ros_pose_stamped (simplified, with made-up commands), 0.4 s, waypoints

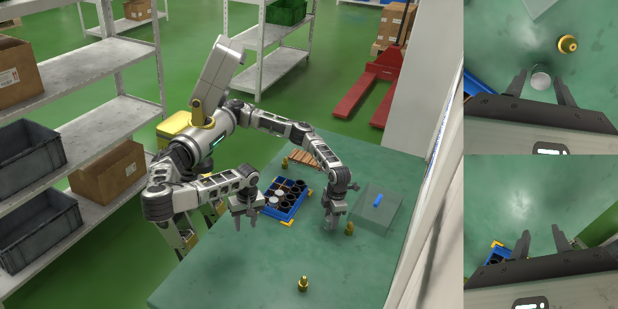R 341 -200 142, 0 0 -100, -65 -76 0, 44. L 560 68 51, 0 0 -100, 63 -77 0, 55. Base. Camera 758 -1018 1059, -41 71 -57, 86 51 1
right_pose: {position: {x: 0.3414, y: -0.1998, z: 0.1423}, orientation: {x: -0.938, y: 0.346, z: -0.001, w: 0.000}}
right_gripper: {position: 0.0438}
left_pose: {position: {x: 0.5597, y: 0.0684, z: 0.0505}, orientation: {x: -0.942, y: -0.336, z: 0.000, w: 0.000}}
left_gripper: {position: 0.0550}
base: {forward: 0.0000, left: 0.0000, turn_left: 0.000}

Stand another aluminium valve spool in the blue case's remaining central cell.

right_pose: {position: {x: 0.3413, y: -0.1998, z: 0.1423}, orientation: {x: -0.938, y: 0.346, z: 0.000, w: 0.000}}
left_gripper: {position: 0.0001}
base: {forward: -0.0001, left: 0.0000, turn_left: 0.000}
